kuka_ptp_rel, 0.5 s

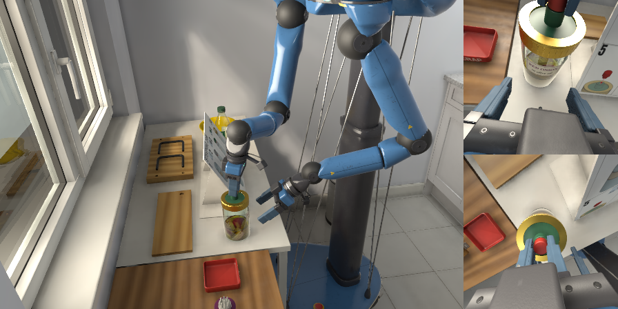R joints -46 19 90 -7 -107 75, 424 108 195, 11 -6 -99, -51 -86 0, 22. L joints -21 -38 112 -10 -24 12, 336 132 105, 74 -21 -64, -28 -96 0, 94. Torso joints 795. Base. Camera 670 1094 925, -21 -84 -50, -96 27 -6

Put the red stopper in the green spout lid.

R: PTP_REL {A1 0.02, A2 -0.25, A3 -0.83, A4 0.00, A5 1.32, A6 -0.36}
R: GRIP(0.0)
L: PTP_REL {A1 0.25, A2 0.04, A3 -0.01, A4 0.54, A5 -0.01, A6 -0.64}
